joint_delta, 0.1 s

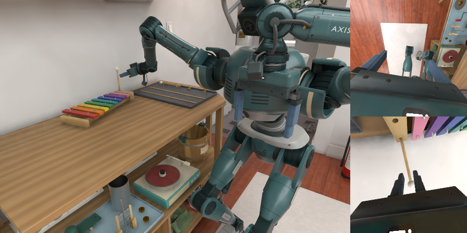R joints 141 43 97 102 147 59 48, 163 -818 157, 45 -84 -30, 88 47 0, 24. L joints 135 50 -105 112 124 -98 61, 364 203 250, 0 0 -100, 0 -100 0, 110. Torso joints 262. Base. Camera 802 433 476, -58 -71 -41, -76 65 -4

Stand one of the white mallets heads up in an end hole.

R505489488519494512503500 B500500500
